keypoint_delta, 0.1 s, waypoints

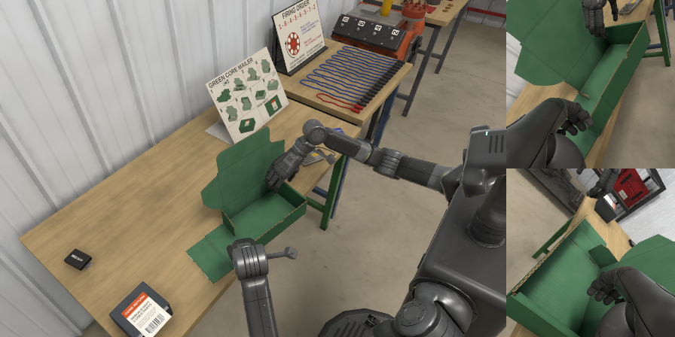R 101 893 809, -15 98 13, -74 -3 -67, 62, tips 15 8 124, 21 85 125, 4 85 125, -12 86 122, -28 88 110. L -13 873 480, 1 100 -3, 21 -3 -98, 66, tips 15 -6 124, 21 -87 125, 4 -87 125, -12 -88 122, -28 -90 109. Base. Camera 1796, 0 71 71, 100 0 0

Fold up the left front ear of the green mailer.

R455555475524502485517504479t500501500i500500500m500500500r500500500l500500500 L498501500499500506499499497t500500500i500500500m500500500r500500500l500500500 B500501500
